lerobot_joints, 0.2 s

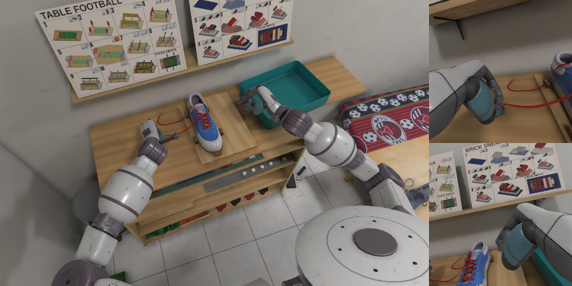R joints 74 41 -34 120 20 -54 85, 822 -103 993, 52 63 -58, 85 -33 41, 0, tips 30 54 100, 26 60 154, 8 54 93. L joints 99 54 -70 102 33 -53 83, 900 244 844, 34 -30 -89, -92 -31 -24, 0, tips 24 -50 134, 28 -64 136, 9 -56 78. Torso joints 315. Base. Camera 176 271 1826, 51 -20 -84, -37 -93 0
{"right_j1.pos": 73.5, "right_j2.pos": 41.3, "right_j3.pos": -33.7, "right_j4.pos": 120.4, "right_j5.pos": 19.9, "right_j6.pos": -54.4, "right_j7.pos": 84.5, "right_grip.pos": 0, "right_thumb_x.pos": 29.6, "right_thumb_y.pos": 54.3, "right_thumb_z.pos": 99.9, "right_index_x.pos": 25.7, "right_index_y.pos": 60.1, "right_index_z.pos": 153.8, "right_middle_x.pos": 8.3, "right_middle_y.pos": 54.2, "right_middle_z.pos": 93.1, "left_j1.pos": 99.0, "left_j2.pos": 54.1, "left_j3.pos": -69.8, "left_j4.pos": 101.6, "left_j5.pos": 32.9, "left_j6.pos": -53.0, "left_j7.pos": 82.8, "left_grip.pos": 0, "left_thumb_x.pos": 23.9, "left_thumb_y.pos": -49.5, "left_thumb_z.pos": 133.9, "left_index_x.pos": 27.8, "left_index_y.pos": -64.4, "left_index_z.pos": 136.1, "left_middle_x.pos": 8.9, "left_middle_y.pos": -55.5, "left_middle_z.pos": 78.3, "t1.pos": 315.5, "forward.pos": 0.0, "left.pos": 0.0, "turn_left.pos": 0.0}

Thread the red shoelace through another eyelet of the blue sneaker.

{"right_j1.pos": 73.5, "right_j2.pos": 41.4, "right_j3.pos": -33.7, "right_j4.pos": 120.4, "right_j5.pos": 19.9, "right_j6.pos": -54.3, "right_j7.pos": 84.5, "right_grip.pos": 0, "right_thumb_x.pos": 30.0, "right_thumb_y.pos": 55.5, "right_thumb_z.pos": 99.5, "right_index_x.pos": 25.5, "right_index_y.pos": 59.8, "right_index_z.pos": 153.6, "right_middle_x.pos": 8.2, "right_middle_y.pos": 54.8, "right_middle_z.pos": 92.5, "left_j1.pos": 100.1, "left_j2.pos": 49.8, "left_j3.pos": -71.6, "left_j4.pos": 99.5, "left_j5.pos": 28.8, "left_j6.pos": -61.7, "left_j7.pos": 82.9, "left_grip.pos": 0, "left_thumb_x.pos": 25.4, "left_thumb_y.pos": -59.5, "left_thumb_z.pos": 128.7, "left_index_x.pos": 29.6, "left_index_y.pos": -54.4, "left_index_z.pos": 130.0, "left_middle_x.pos": 8.9, "left_middle_y.pos": -55.4, "left_middle_z.pos": 79.0, "t1.pos": 315.5, "forward.pos": 0.2, "left.pos": 0.0, "turn_left.pos": 0.0}
